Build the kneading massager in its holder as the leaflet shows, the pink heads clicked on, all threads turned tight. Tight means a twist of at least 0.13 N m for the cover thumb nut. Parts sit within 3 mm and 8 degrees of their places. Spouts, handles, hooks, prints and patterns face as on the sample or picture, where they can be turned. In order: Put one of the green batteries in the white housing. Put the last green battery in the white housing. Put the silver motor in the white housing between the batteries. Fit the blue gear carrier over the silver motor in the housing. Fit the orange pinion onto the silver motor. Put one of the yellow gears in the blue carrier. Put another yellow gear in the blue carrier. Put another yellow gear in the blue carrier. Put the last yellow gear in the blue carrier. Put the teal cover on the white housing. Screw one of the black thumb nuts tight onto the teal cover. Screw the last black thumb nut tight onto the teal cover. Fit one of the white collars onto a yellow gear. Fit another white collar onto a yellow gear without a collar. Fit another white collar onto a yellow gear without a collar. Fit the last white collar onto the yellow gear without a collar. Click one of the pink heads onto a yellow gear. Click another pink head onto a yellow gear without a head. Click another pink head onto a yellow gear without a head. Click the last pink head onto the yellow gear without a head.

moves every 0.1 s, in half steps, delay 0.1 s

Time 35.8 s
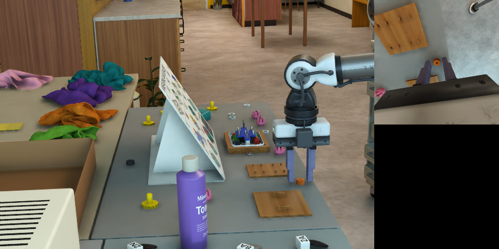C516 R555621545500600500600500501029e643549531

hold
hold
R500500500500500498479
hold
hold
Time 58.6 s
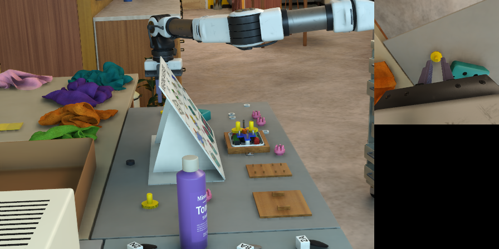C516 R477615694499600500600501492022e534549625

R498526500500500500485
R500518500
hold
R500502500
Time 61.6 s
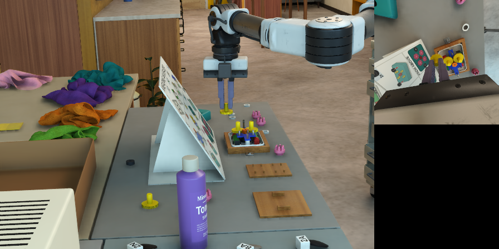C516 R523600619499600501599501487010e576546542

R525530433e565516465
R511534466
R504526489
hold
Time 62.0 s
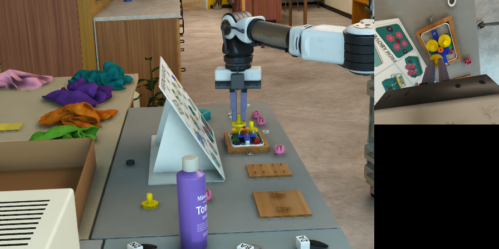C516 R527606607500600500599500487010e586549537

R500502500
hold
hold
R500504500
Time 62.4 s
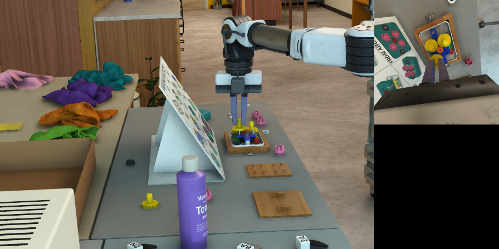C516 R527607607500600500599500487010e586550537

R500508502
R498512500500502500500
R498512500
R500512500
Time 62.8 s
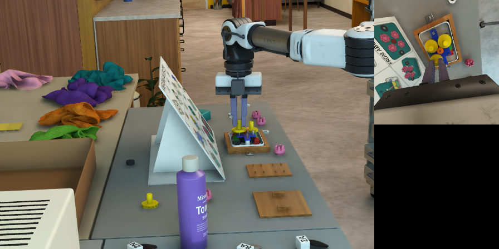C516 R527608607500600500599500486010e585550537

R500512500
R500512500
R500510500500500500510
hold
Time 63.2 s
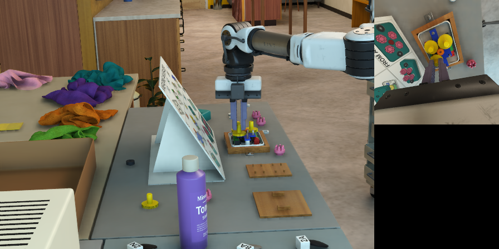C516 R527611607500600500599500486010e586551537

hold
hold
hold
hold
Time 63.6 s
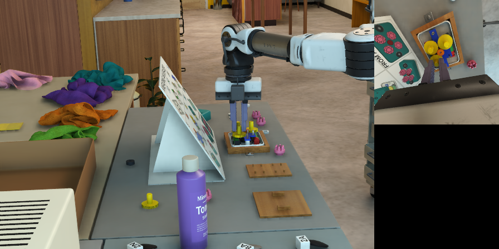C516 R527611607500600500599500486020e586552537

hold
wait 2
R500478500
R500458500
R500450498
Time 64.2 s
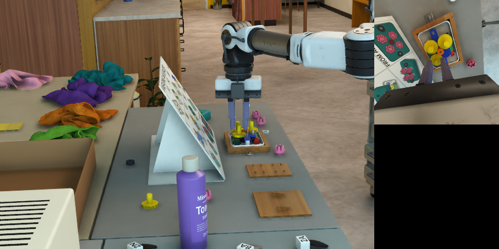C516 R527607607500600500599500486020e585549537

R500456498
R500472500
hold
R500498500
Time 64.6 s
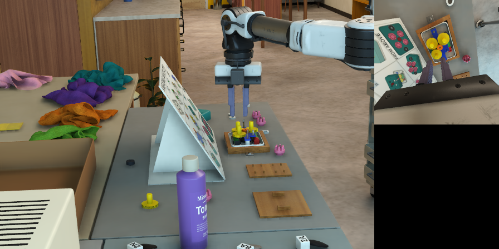C516 R527601607500600500599500486020e585546537

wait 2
B501504500
B503509500
B506516500
B509523500
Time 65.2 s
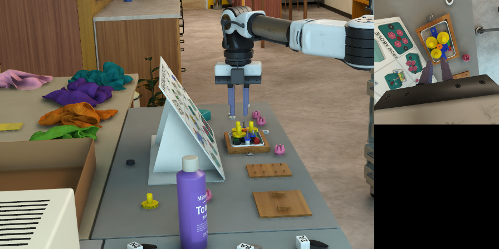C516 R527601604500600500599500486020e585546534

B511529499
B512533499
B514537499
B515541500
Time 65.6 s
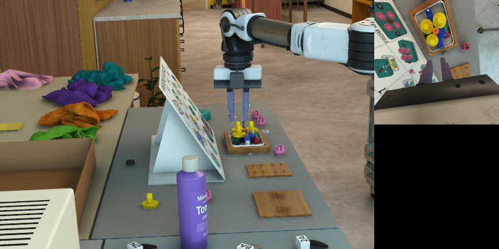C516 R526601592500600500599500486020e583546520

B516543499
B517544499
B517543499
B516542500
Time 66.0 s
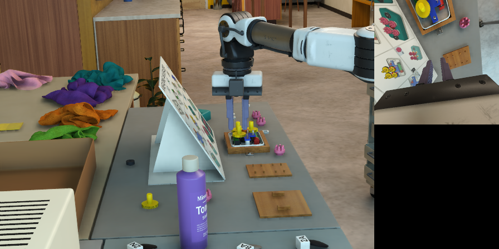C516 R524601576500600500599500486020e582546506

B515540500
B514537499
B512532499
B510527499
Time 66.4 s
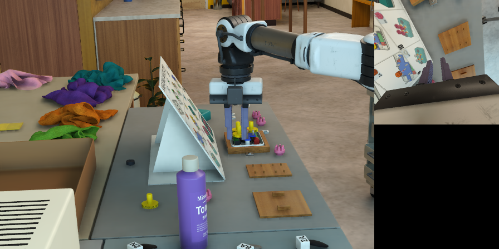C516 R522601557500600500599500485020e580546485

B508521500
B506515500
B503508500
hold
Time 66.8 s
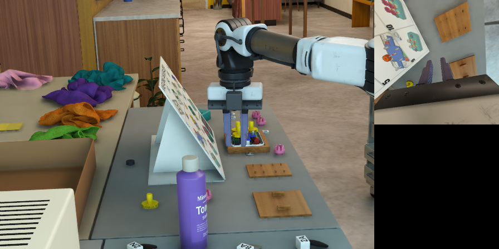C516 R521601548500600500599500485020e579546479

hold
hold
hold
hold
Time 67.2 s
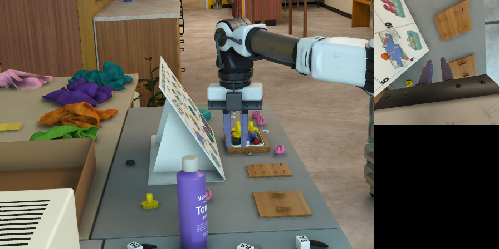C516 R521601548500600500599500485020e579546478

R500502478500502500503
R498504454
R494506428500504500500
R487508419500508500500
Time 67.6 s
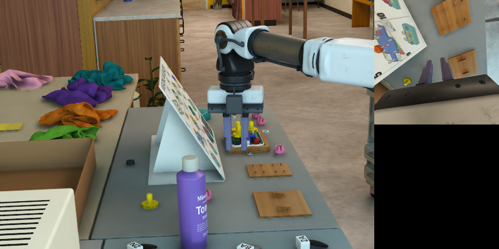C516 R521602540500600500599500484023e584546475

R469510422500508500500
R448512432500508500500
R424514448500508500500
R406516461498510500500
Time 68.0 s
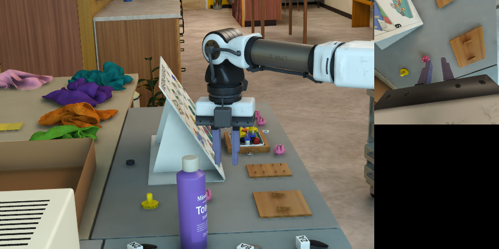C516 R511604526500600501598500478023e586546475

R389516478498510500500e425510535
R380516487500508500500
R382518499500508500500
R391520504498508502500
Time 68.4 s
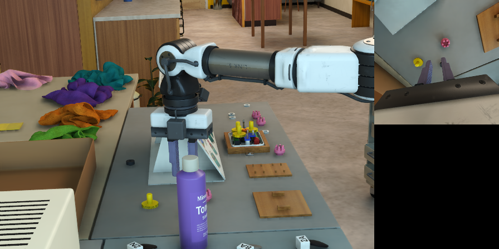C516 R488607522501600500596499472023e569547483

R418524506498506502500
R448526505500504502500
R476518502
hold
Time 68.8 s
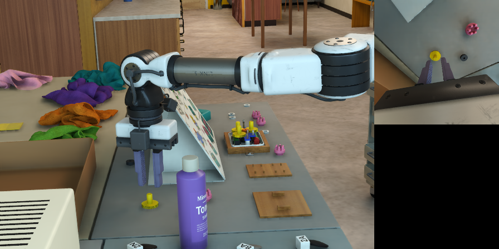C516 R476612522500600500595500468023e560549490

hold
R500500502
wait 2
R500500502
R499500504
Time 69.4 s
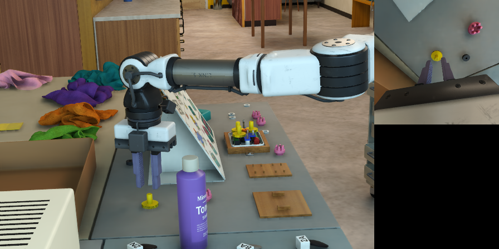C516 R476612523500600500595500468023e560549490

hold
hold
hold
R502512498
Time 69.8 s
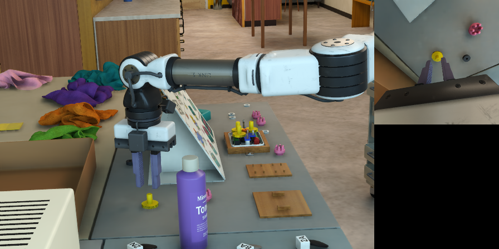C516 R476612523500600500595500469023e560549490

R502526498
R502534498498500498500
R500530500498500498484
R500520500500500500500
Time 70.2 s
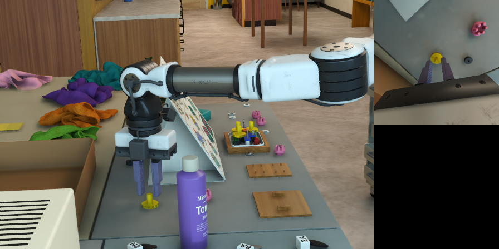C516 R476618523500600499595499468023e560551491

R500510500
hold
hold
hold
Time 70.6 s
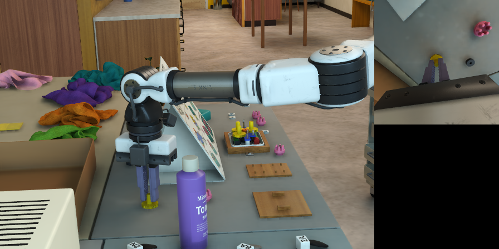C516 R476619523500600499595500469010e560552491

hold
R500500500500500500497
R500500500500500500497
R500500500500500500497
hold
R500496500
R501478496
R505462493
R525464492
R550480496
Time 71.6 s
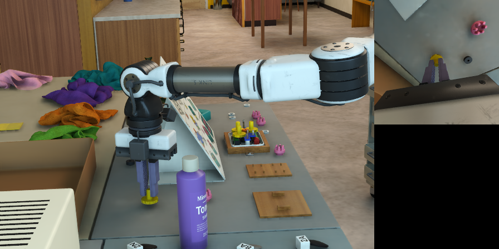C516 R477614522500600499595500468010e562549489

R585488498
R610490504500502500500e581504448
R621488508e591506448
R616490515
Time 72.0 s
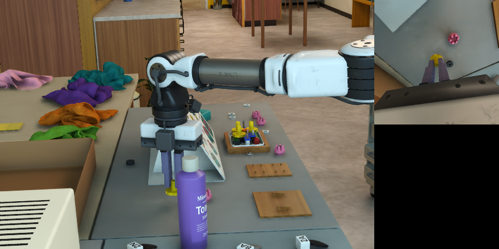C516 R495611522499600499595501468010e577549479

R604490529
R593490547
R581488570500502498500
R569488588
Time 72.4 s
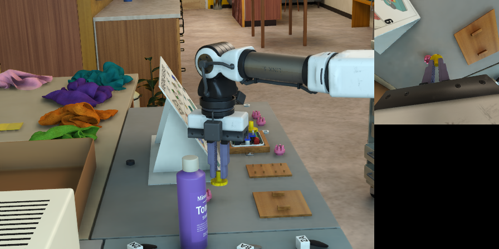C516 R516609529499600499595501468010e588548474

R556488606e466508514
R546488618502502498500
R535488628
R528488631
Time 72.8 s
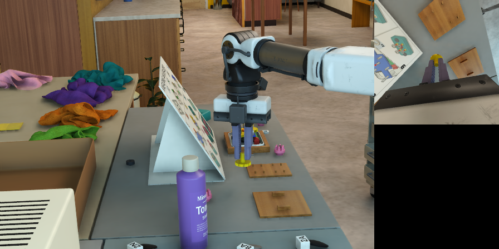C516 R527606551500600500594500466010e577549479

R524488634
R522488634e395506578
R520488634502502500500e397508590
R520488634e401504602
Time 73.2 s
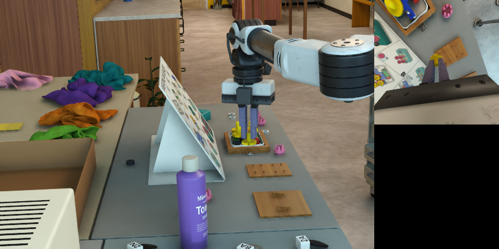C516 R532604578501600499594499466010e555549495

R521494628e412502606
R519500614e429506599
R513516581
R508528547
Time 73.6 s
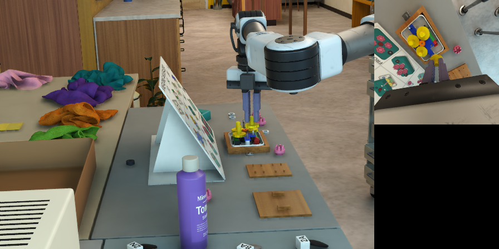C516 R536603603501600500594499465010e540550515

R503524520
hold
hold
hold
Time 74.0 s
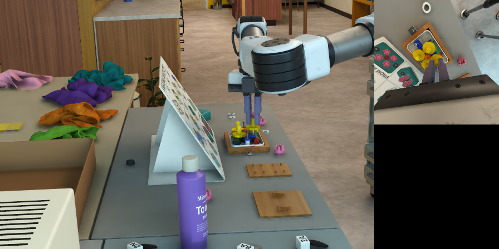C516 R536607607501600500594499465010e539552517

hold
hold
R500498498
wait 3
R500504500
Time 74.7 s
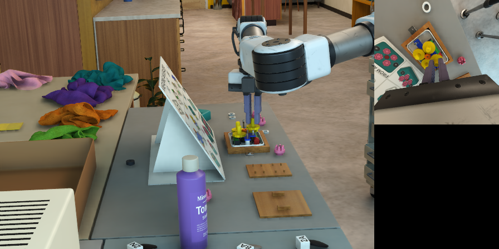C516 R536606607501600500594499465010e539552516

R500508500500502502500
R500510500
R500512498
R500512498
